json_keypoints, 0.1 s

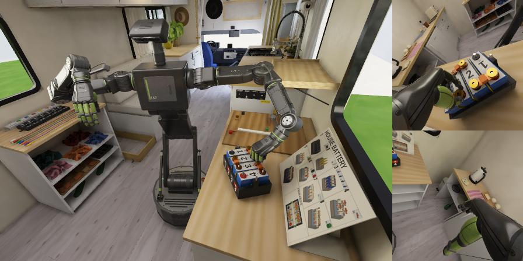R 380 -210 382, 0 -1 -100, 92 39 0, 96, tips 15 -12 123, 21 106 124, 4 106 125, -13 107 122, -28 104 102. L 386 487 134, -1 0 -100, -22 97 0, 4, tips 12 -33 126, 24 -59 125, 7 -44 69, -10 -40 62, -21 -40 56. Base. Camera 1005 281 726, -82 -9 -56, -7 100 -7
{"right": {"points": [379.3, -208.7, 502.1, 326.3, -232.4, 382.2, 433.0, -187.0, 382.1], "thumb": [15.0, -12.1, 123.1], "index": [21.1, 105.7, 124.2], "middle": [4.0, 106.3, 125.3], "ring": [-12.5, 106.7, 121.6], "little": [-28.1, 104.4, 102.2]}, "left": {"points": [386.8, 486.4, 254.5, 383.0, 498.2, 134.5, 388.3, 475.0, 134.4], "thumb": [12.0, -32.9, 125.6], "index": [24.2, -58.9, 125.3], "middle": [6.9, -44.4, 68.8], "ring": [-10.0, -40.2, 62.4], "little": [-21.2, -39.7, 56.5]}, "base": [0.0, 0.0, 0.000]}

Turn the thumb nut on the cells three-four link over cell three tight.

{"right": {"points": [379.4, -208.9, 502.1, 326.4, -232.5, 382.1, 433.2, -187.1, 382.1], "thumb": [14.9, -12.0, 123.1]}, "left": {"points": [387.9, 485.6, 253.6, 384.8, 495.4, 133.7, 389.2, 475.9, 133.6], "thumb": [0.0, -34.9, 123.5], "index": [29.2, -58.9, 125.3], "middle": [6.8, -44.6, 68.2], "ring": [-10.1, -40.3, 61.9], "little": [-21.1, -40.2, 56.1]}, "base": [0.1, -0.1, 0.000]}
